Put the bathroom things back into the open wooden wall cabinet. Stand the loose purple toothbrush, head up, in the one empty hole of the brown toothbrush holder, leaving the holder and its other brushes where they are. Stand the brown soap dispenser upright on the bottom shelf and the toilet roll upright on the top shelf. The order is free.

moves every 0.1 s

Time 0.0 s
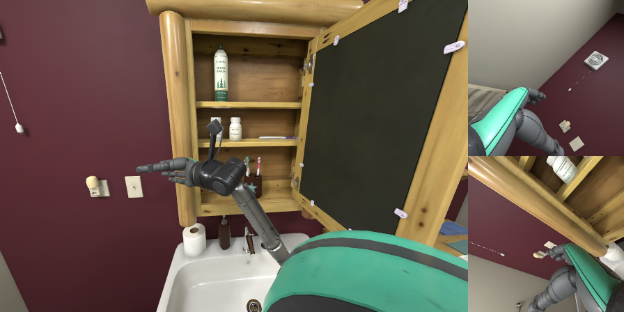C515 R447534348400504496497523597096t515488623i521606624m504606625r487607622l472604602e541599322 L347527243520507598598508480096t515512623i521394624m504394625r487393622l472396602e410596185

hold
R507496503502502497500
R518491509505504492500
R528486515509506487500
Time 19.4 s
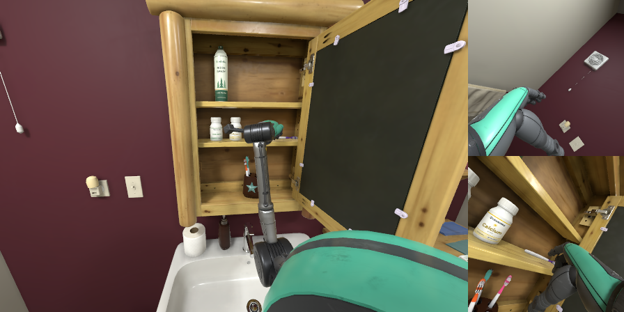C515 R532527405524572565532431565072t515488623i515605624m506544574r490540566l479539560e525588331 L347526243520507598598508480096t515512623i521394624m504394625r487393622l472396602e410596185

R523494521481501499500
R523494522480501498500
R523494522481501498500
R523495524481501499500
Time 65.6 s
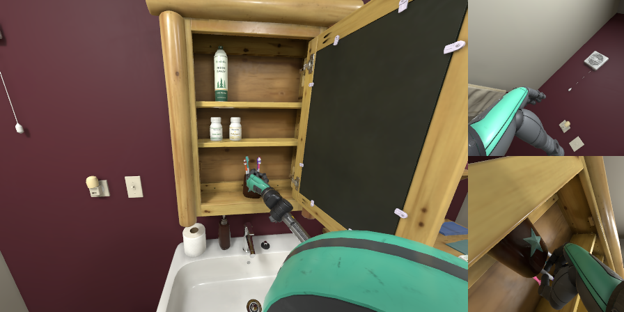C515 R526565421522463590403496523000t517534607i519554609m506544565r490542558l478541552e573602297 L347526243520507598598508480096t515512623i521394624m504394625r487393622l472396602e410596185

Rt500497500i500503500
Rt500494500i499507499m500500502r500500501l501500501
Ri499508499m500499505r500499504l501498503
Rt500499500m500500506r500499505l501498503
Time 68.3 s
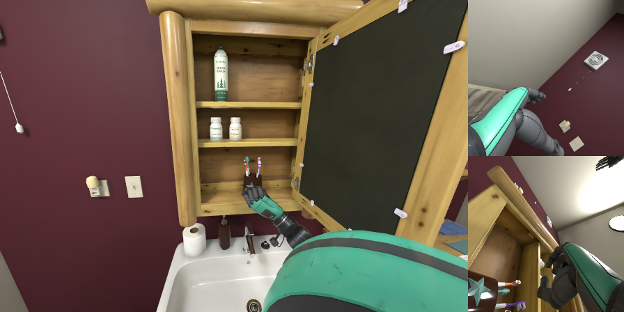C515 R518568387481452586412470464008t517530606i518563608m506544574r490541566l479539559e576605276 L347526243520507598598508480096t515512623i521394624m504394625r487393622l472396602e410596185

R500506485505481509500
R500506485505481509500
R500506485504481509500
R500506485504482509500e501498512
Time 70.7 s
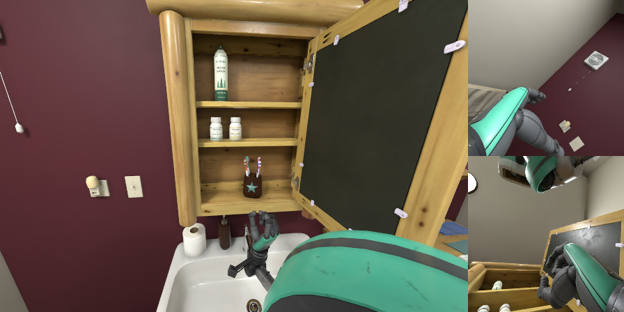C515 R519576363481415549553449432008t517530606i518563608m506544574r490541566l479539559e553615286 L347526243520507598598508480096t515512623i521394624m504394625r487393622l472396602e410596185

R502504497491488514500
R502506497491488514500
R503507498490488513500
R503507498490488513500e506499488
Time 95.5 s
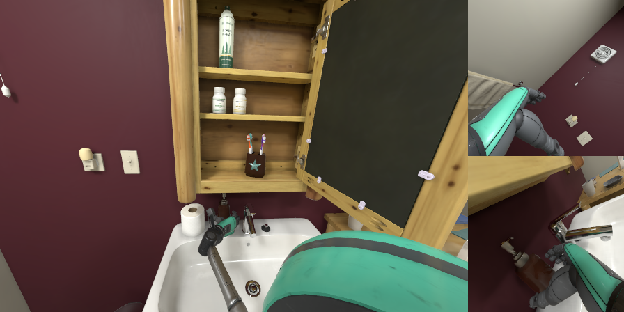C516 R491627414473531591596500529084t515497625i521596626m504596625r488597621l472595607e521615290 L351525239520507598598508480096t515512623i521394624m504394625r487393622l472396602e412595173

R493504520t500503500i500499500m500499500e505492527
R495503516t500517501i500492501m500495500e504493521
R497502511t499500500i500500499m500499500e503495514
R499501505t500511500i500494500m500496499e502497507
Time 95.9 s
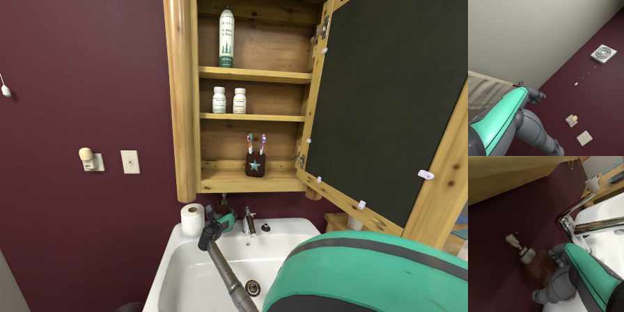C516 R489628421473531591596500529072t515506626i521592626m504593625r488595621l472595607e523612299 L351525239520507598598508480096t515512623i521394624m504394625r487393622l472396602e412595173

Rt500492499i500503500m500501500
Rt500494499i500502500
hold
hold
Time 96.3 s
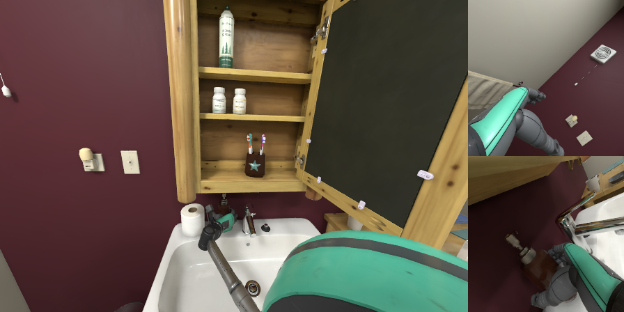C516 R489628421473531591596500529079t515500625i521594626m504594625r488595621l472595607e523612300 L351525240520507598598508480096t515512623i521394624m504394625r487393622l472396602e412595173

Rt500503500i500497500m500495500r500495500l500495502
Ri500496500
Ri500496500m500495500r500495500l500495502
Rt500503500i500496500m500495500r500495500l500495501
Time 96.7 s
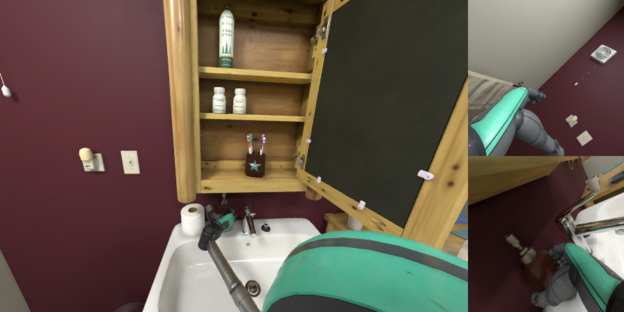C516 R489628421473531591596500529071t515503625i521590626m504589625r488590621l472589609e523612300 L351525240520507598598508480096t515512623i521394624m504394625r487393622l472396602e412595173

Ri500496500m500495500r500495500
Rt500503500i500496500m500499500r500495500l500497500
Rt500503500i500496500m500501500r500501500l500497499
Ri500496500r500501500l500497499
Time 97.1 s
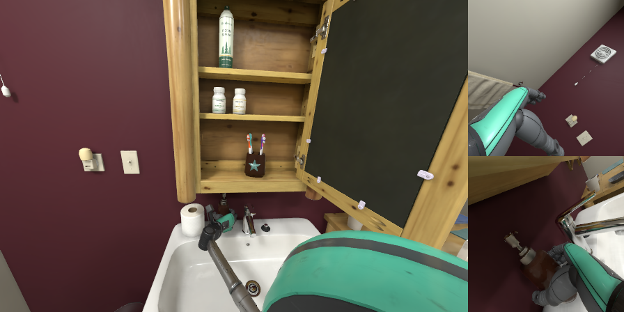C516 R489628421473531591596500529065t515507625i521585626m504588626r488588621l472584609e523612299 L351525240520507598598508480096t515512623i521394624m504394625r487393622l472396602e412595173

Rt500503500i500496500l500498500
Rt500503500i500501500l500502500
Rt500503500
Rt500503500
Rt500503500
Rt500503500i500501500
Rt500503500
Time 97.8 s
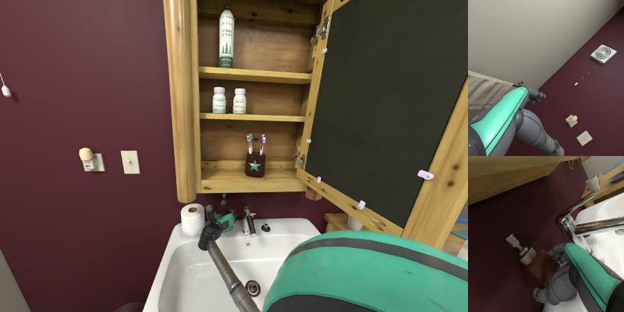C516 R489628421473531591596500529060t515512625i521587626m504588626r488588621l472586609e523612299 L351525240520507598598508480096t515512623i521394624m504394625r487393622l472396602e412595173

Rt500503500
Rt500503500
Rt500503500
Rt500503500
Rt500503500
Rt500503500
Rt500503500
Rt500503500
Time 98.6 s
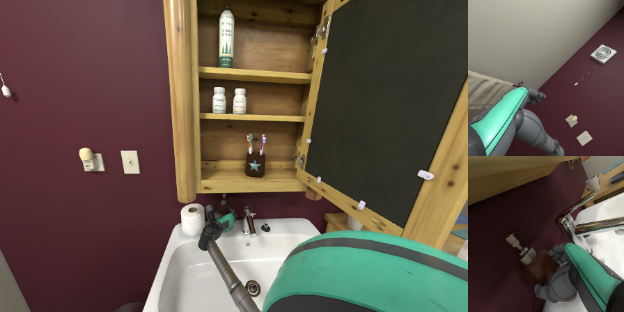C516 R489628421473531591596500529054t515518625i521587626m504588626r488588621l472586609e523612299 L351525240520507598598508480096t515512623i521394624m504394625r487393622l472396602e412595173

Rt500499500
Rt500511498i500494500m500496500r500498500l500498500
Rt502525493i500486499m500492499r500496500
Rt503536488i500481498m500489498r500495500l500497501
Rt503534488r500494500l500499501
Rt503535488i499480498m500488498l501496501
Rl501498500
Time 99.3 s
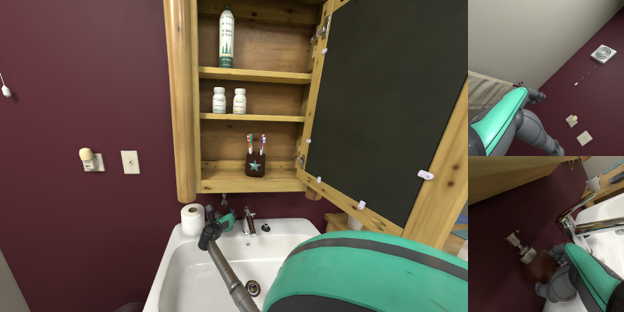C516 R489628421473531591596500529049t516522624i521585625m504586625r487587621l472585610e523612300 L351525240520507598598508480096t515512623i521394624m504394625r487393622l472396602e412595173

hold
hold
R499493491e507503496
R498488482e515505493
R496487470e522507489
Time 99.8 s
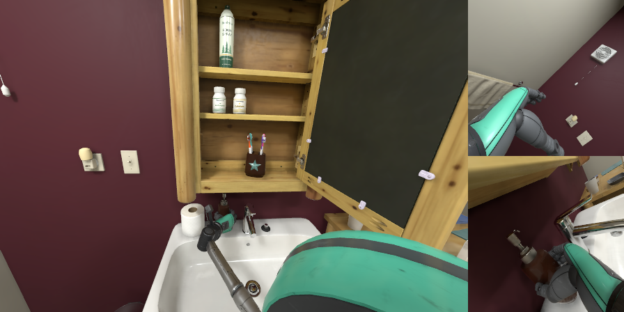C516 R489627417473531591596500529048t515522624i520585625m503586625r487587622l473584609e526613298 L351525239520507598598508480096t515512623i521394624m504394625r487393622l472396602e412595173

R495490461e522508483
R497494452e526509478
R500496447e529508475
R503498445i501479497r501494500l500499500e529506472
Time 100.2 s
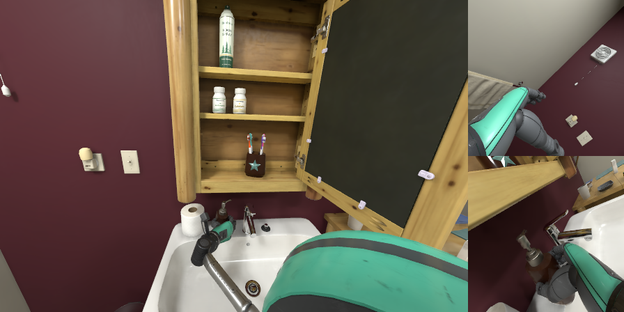C516 R488624400473531591596500528047t514523624i520584626m504586625r487586622l473583609e536616290 L351525239520507598598508480096t515512623i521394624m504394625r487393622l472396602e412595173

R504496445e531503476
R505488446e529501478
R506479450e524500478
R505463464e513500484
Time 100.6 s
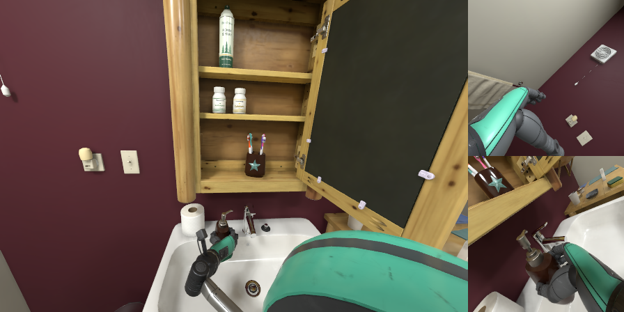C516 R490621379473532591596500529047t514522624i521584625m504585625r488586622l473582609e547617280 L351525240520507598598508480096t515512623i521394624m504394625r487393622l472396602e412595173

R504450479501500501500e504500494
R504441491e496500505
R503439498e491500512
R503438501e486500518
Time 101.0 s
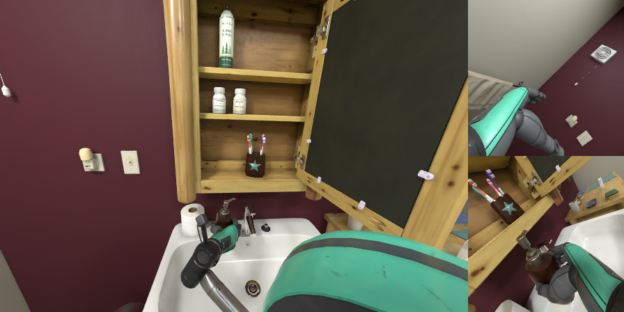C516 R492600373473531591596500529047t514522624i521584625m504585625r488586622l473582609e546617281 L351525240520507598598508480096t515512623i521394624m504394625r487393622l472396602e412595173

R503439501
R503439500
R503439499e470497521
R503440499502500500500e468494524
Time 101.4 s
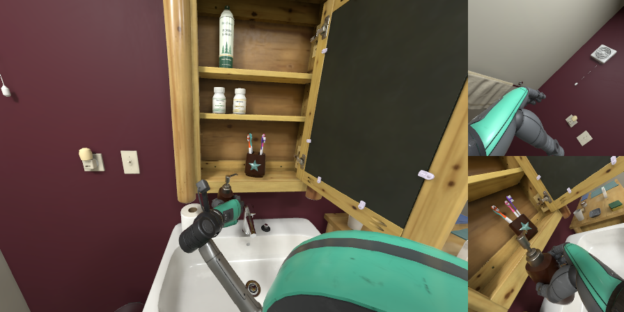C516 R492576374472531591596501529047t514522624i521584625m504585625r488586622l473582609e537616289 L351525240520507598598508480096t515512623i521394624m504394625r487393622l472396602e412595173

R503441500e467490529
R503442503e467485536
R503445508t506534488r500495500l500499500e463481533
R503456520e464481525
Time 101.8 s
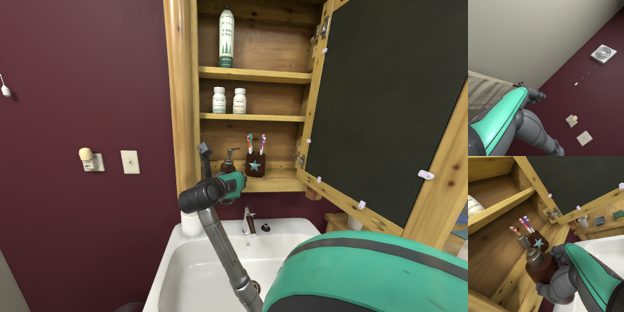C516 R493553375472531591596500529047t515522624i521584625m504585625r488586622l473582609e522611302 L351525239520507598598508480096t515512623i521394624m504394625r487393622l472396602e412595173

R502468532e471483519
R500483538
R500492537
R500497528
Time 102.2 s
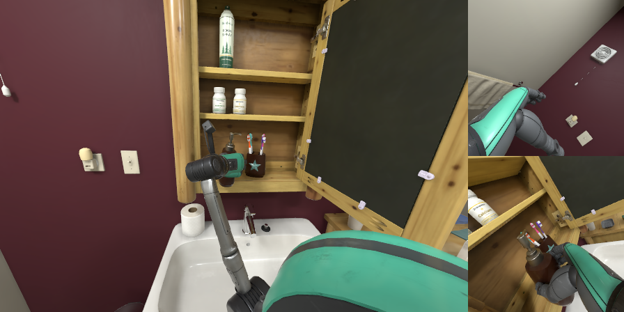C516 R493545389472531591596501529047t516522624i521584625m504585625r488585622l473581609e514604309 L351525239520507598598508480096t515512623i521394624m504394625r487393622l472396602e412595173

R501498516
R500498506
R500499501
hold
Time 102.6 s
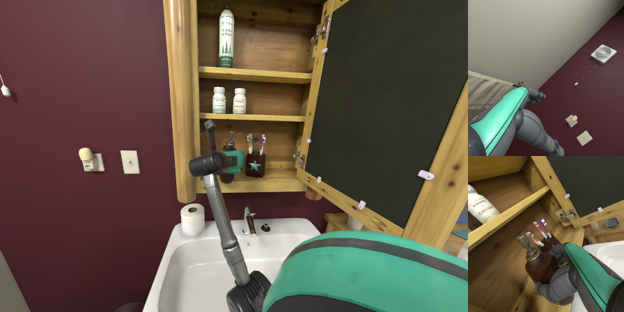C516 R493545394472530591596501529047t516522624i521584625m504585625r488585622l473581609e514603310 L351525240520507598598508480096t515512623i521394624m504394625r487393622l472396602e412595173

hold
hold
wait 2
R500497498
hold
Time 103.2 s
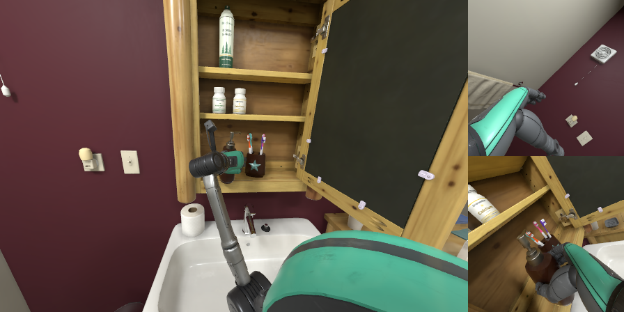C516 R493545394472530591596501529047t516522624i521584625m504585625r487585622l473581609e514603310 L351525239520507598598508480096t515512623i521394624m504394625r487393622l472396602e412595173

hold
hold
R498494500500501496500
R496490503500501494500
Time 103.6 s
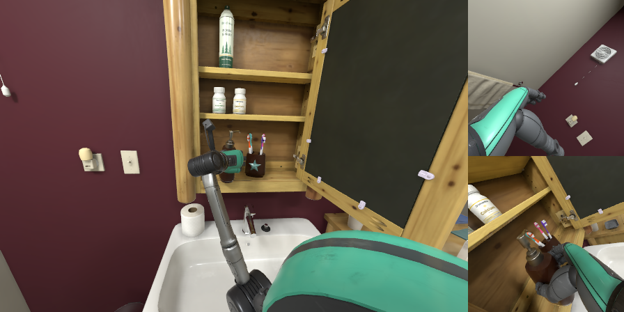C516 R493544394474531591596497529047t516522624i521584625m504585625r487585622l473581609e513603311 L351525240520507598598508480096t515512623i521394624m504394625r487393622l472396602e412595173

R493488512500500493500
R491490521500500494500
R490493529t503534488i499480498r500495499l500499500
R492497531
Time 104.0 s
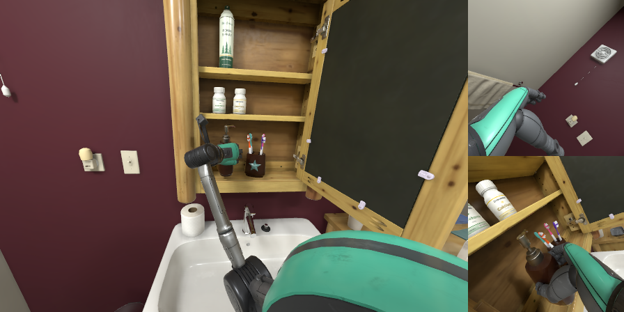C516 R489541404476533591596491528047t516522624i520584625m504585625r487585621l473581609e511598316 L351525239520507598598508480096t515512623i521394624m504394625r487393622l472396602e412595173

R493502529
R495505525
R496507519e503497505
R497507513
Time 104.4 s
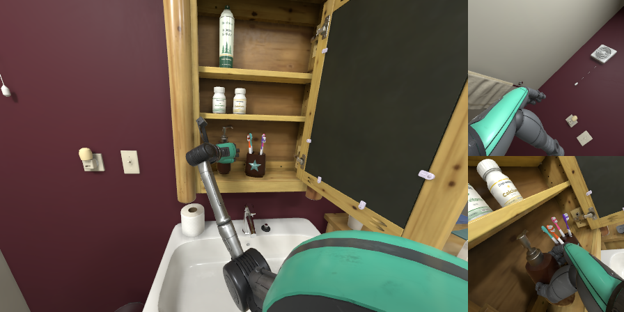C516 R487544413476533591596491528047t515522624i520584626m503585625r487585621l473580609e511595319 L351525239520507598598508480096t515512623i521394624m504394625r487393622l472396602e412595173

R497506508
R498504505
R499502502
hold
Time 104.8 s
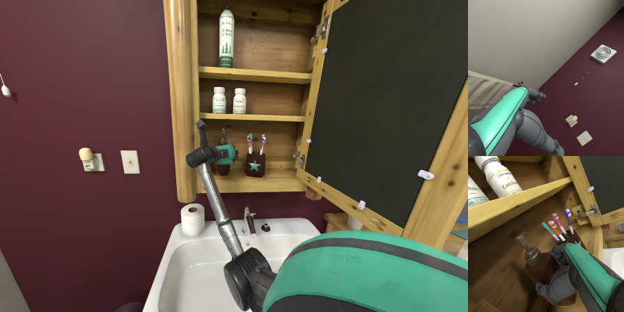C516 R486546415476533591596492528047t515522624i520584626m503585625r487585621l473581609e511595320 L351525239520507598598508480096t515512623i521394624m504394625r487393622l472396602e412595173

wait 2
R500500500
R500501500
R500503500
R501503500
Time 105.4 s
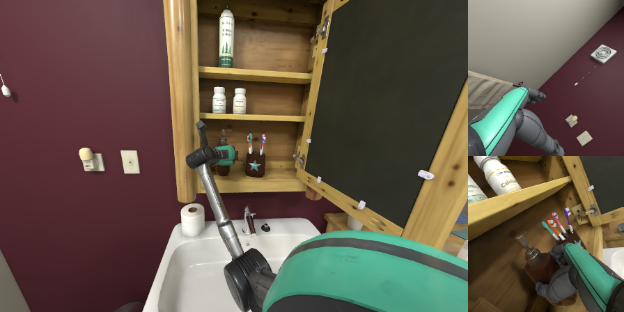C516 R486547415476533591596492528047t515522624i520584626m503585625r487585621l473581609e511595319 L351525240520507598598508480096t515512623i521394624m504394625r487393622l472396602e412595173

R501504500
R501504500
R500504500
R500503500t502534488i501480497m502490499l499500500
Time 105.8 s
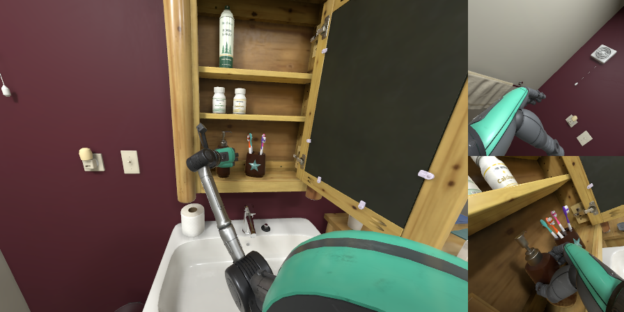C516 R487549415476533591596492528047t516522624i520584626m503585625r487585621l473581609e512596318 L351525240520507598598508480096t515512623i521394624m504394625r487393622l472396602e412595173

R500504500
R500506500
R500498500
hold
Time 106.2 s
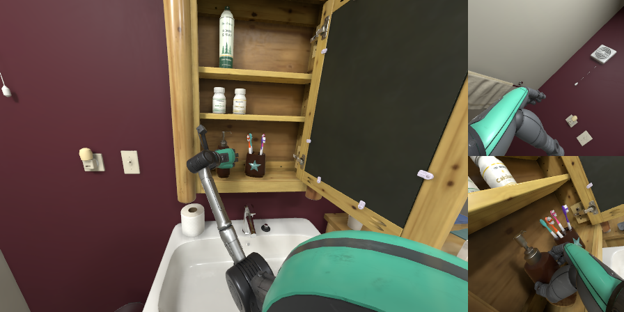C516 R487549416476533591595491528047t517522624i521584626m505585625r488585621l472581609e512597318 L351525239520507598598508480096t515512623i521394624m504394625r487393622l472396602e412595173

hold
hold
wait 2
R500500500t500518496i500490500m500495500r500497500
Rt500501500i500499500m500499500r500500501
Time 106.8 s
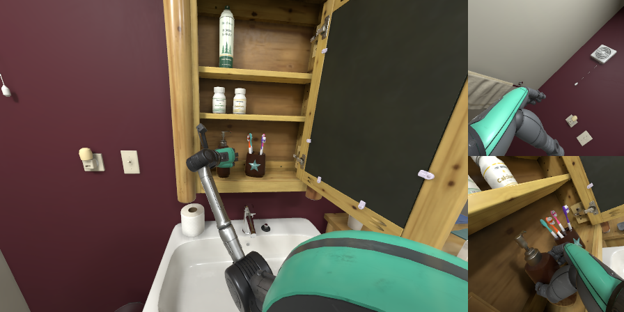C516 R487549415476533591596492528048t516522624i521584626m505585625r487585621l472581609e512596318 L351525239520507598598508480096t515512623i521394624m504394625r487393622l472396602e412595173

Rt500499500i500501500m500501500r500501500l500501500
R500499500t500499500i500502500m500502500r500502500l500502500
Rt500499500i500502500m500502500r500503500l500503500
Rt500498500i500502500m500503500r500503500l500504500
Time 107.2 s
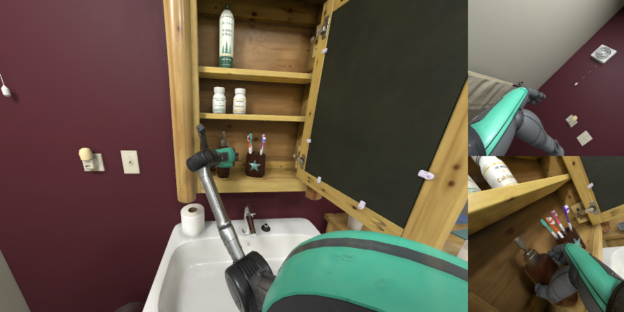C516 R487549416476533591596492528053t516519625i521587626m504587625r487587621l472583609e512596318 L351525239520507598598508480096t515512623i521394624m504394625r487393622l472396602e412595173

Rt500488500i500508500m500508500r500508500l501505500
Rt499481500i500513500m500513500r500512500l501508499
Rt499482500i500510500m500511500l501507498
Rm500505500l500506498
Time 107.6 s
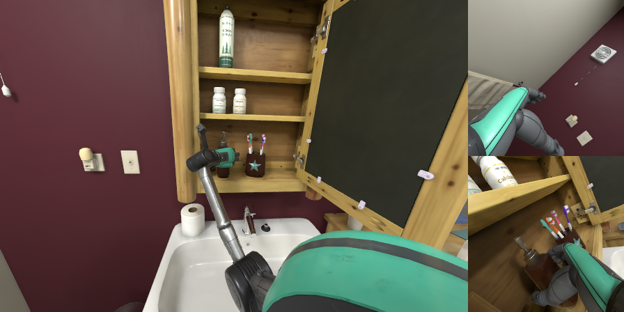C516 R486549416476533591595491528082t515503625i521599626m504599626r487599621l473592608e512596318 L351525239520507598598508480096t515512623i521394624m504394625r487393622l472396602e412595173

Ri500499500m500499500r501500500l500504498
Ri500498500m500497500r500497500
Ri500497500m500496500r500496500
Ri500497500m500497500
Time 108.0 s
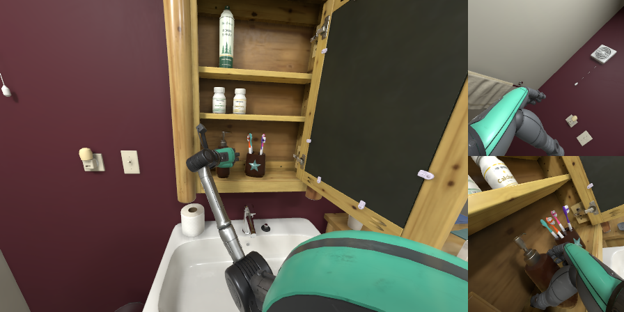C516 R486549416476533591595491528085t515498625i521598626m504598626r488598621l473593608e512596318 L351525239520507598598508480096t515512623i521394624m504394625r487393622l472396602e412595173

hold
hold
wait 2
R503499490
R507499479
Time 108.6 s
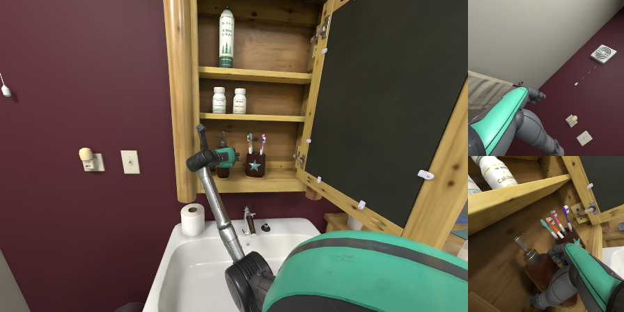C516 R487549415476533591595491528082t515498625i521595626m504596626r487596621l473593608e512597318 L351525239520507598598508480096t515512623i521394624m504394625r487393622l472396602e412595173

R510498470
R511497466
R511497464499500500500
R510499464
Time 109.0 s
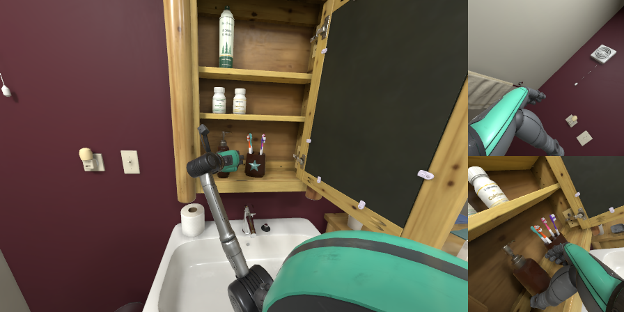C516 R491548402476533591595492529082t515498625i521595626m504596626r487596621l473593608e514602313 L351525240520507598598508480096t515512623i521394624m504394625r487393622l472396602e412595173

R509501464e509512487
R507507463500500500500
R500521466501499501500
R490537471501498502500e521522468
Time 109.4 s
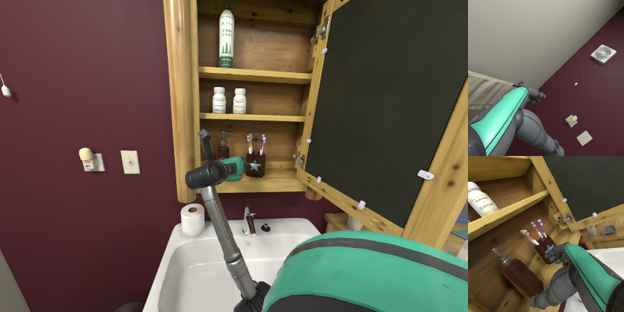C516 R493551387475533591595492529082t515498625i521595626m504596626r487596621l473593608e519608305 L351525240520507598598508480096t515512623i521394624m504394625r487393622l472396602e412595173

R483548478502498503500e530520470
R479553482502498503500e533516474
R479555484502498503500e529513473
R478555484502498503500e524510474
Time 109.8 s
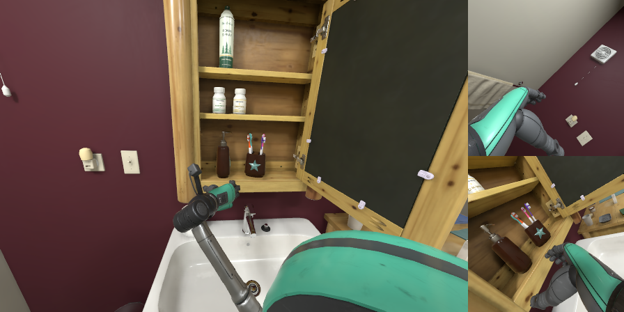C516 R486571379471528591595495531082t515498625i521595626m504596626r487596621l473593608e531615294 L351525240520507598598508480096t515512623i521394624m504394625r487393622l472396602e412595173

R478555484502498503500e522506479
R478555486502497502500e521503487
R478554492502497502500e514502492
R478552500502498503500e505501495
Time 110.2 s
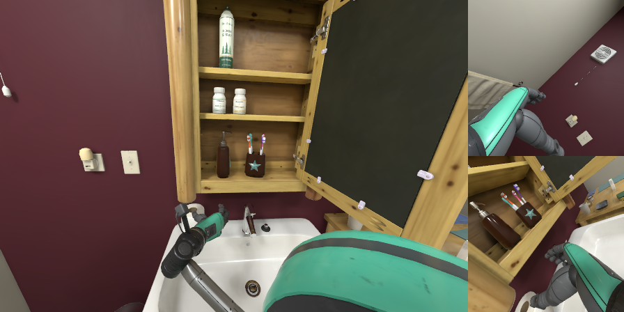C516 R477593373468524592594496534082t515498625i521595626m504596626r487596621l473593608e538617288 L351525240520507598598508480096t515512623i521394624m504394625r487393622l472396602e412595173

R479548509502498503500e496500499
R479545517502498502500e491499504
R480541524501498501500
R481537528501498502500
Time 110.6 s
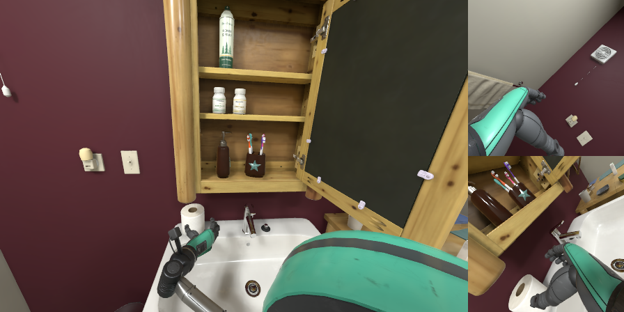C516 R470610378466520592593498535082t515498625i521595626m504596626r487596621l473593608e535617289 L351525240520507598598508480096t515512623i521394624m504394625r487393622l472396602e412595173

R483533529
R484529527500498501500
R488521520500499501500
R493513513500499501500
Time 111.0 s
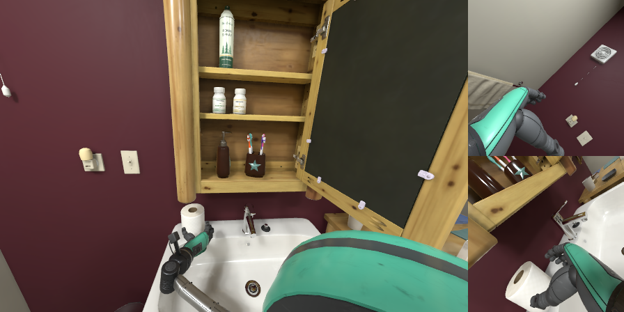C516 R463623388463518591593499538082t515498625i521595626m504596626r487596621l473593608e528615293 L351525240520507598598508480096t515512623i521394624m504394625r487393622l472396602e412595173

R497506506
hold
hold
hold
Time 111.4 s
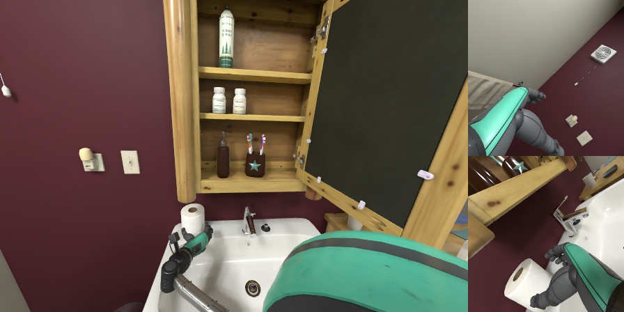C516 R462626391463518591593500538082t515498625i521595626m504596626r487596621l473593608e527615294 L351525240520507598598508480096t515512623i521394624m504394625r487393622l472396602e412595173

hold
hold
R499499501
hold
hold
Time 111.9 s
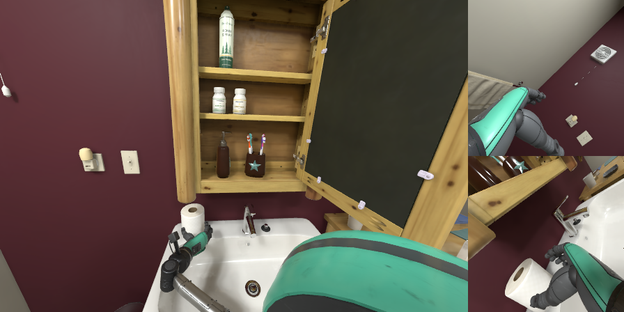C516 R462625391463518591593500538082t515498625i521595626m504596626r487596621l473593608e526614294 L351525240520507598598508480096t515512623i521394624m504394625r487393622l472396602e412595173

hold
Rt500499500i500502499
Rt500491498i500511496m500506498r500502500l499504498
Rt498479493i500522490m500517494r500512496l499507497
Rt498472487i500529484m500527488r500524491l498517491
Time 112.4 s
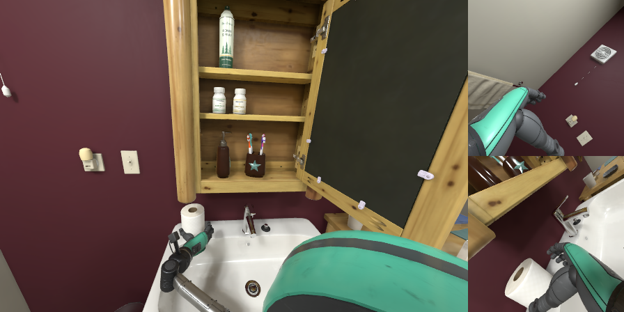C516 R462625391463518591593500538096t514484621i521611619m504607622r487603619l473596606e526614294 L351525240520507598598508480096t515512623i521394624m504394625r487393622l472396602e412595173

Rt500475485i500521487m500526486r500527487l497524484
Rt500486489i500514491l498522482
Rt502494494i500506496m500509494r500511492
Rt501498497m500504497r500507495
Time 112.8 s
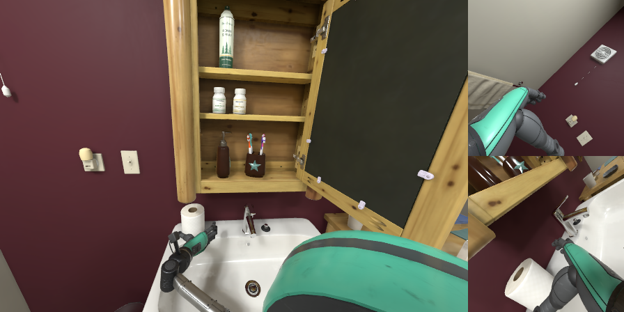C516 R462625391463518591593500538096t514465608i521630608m504629609r487628607l471619590e526614294 L351525240520507598598508480096t515512623i521394624m504394625r487393622l472396602e412595173

Rl499504496
R499501503t500503502i500498501m500499500r500497503l499502498
R497502510t500508506i500494504m500497502
R494503517t500502502i500497503m500498502r500498502
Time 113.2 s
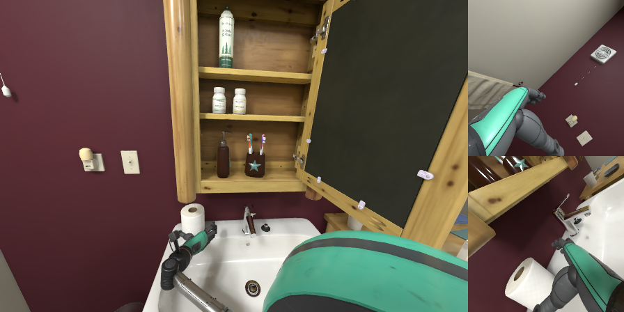C516 R461626393463518591593500538096t515469611i521626610m504628609r487626608l470621588e525614295 L351525240520507598598508480096t515512623i521394624m504394625r487393622l472396602e412595173

R491504523t500503502i500498501m500499500r500499501
R490505525501500500500t501514508i500493504m500496502
R491505524t500501501i500499501m500500501
R491504522t500507503i500495503m500498501
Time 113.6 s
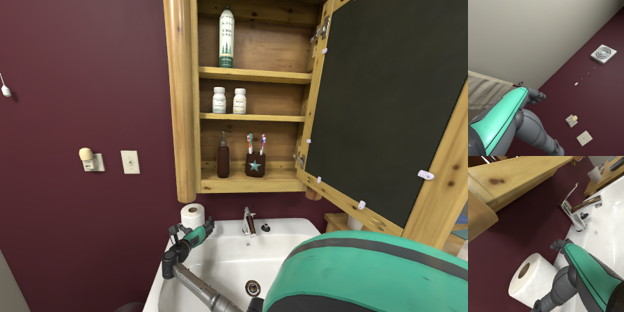C516 R457628403463516591593500538096t515475615i521623612m504627611r487626609l470621588e518610301 L351525240520507598598508480096t515512623i521394624m504394625r487393622l472396602e412595173

R492503520t500492496i500503499m500500501
R492503519t500500501i500499501m500499501
R493504518t500507504i500496502m500497501
R494503516t500496498i500502499m500499501
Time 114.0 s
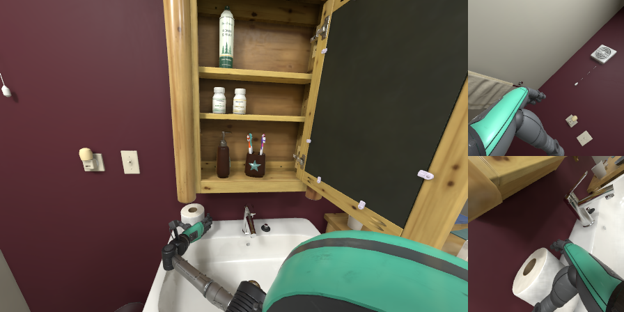C516 R454630411463516591593500538096t515477616i521620614m504624612r487626609l470621588e511605306 L351525240520507598598508480096t515512623i521394624m504394625r487393622l472396602e412595173

R495503513t500494496
R497501508
R499500504i500501499
hold
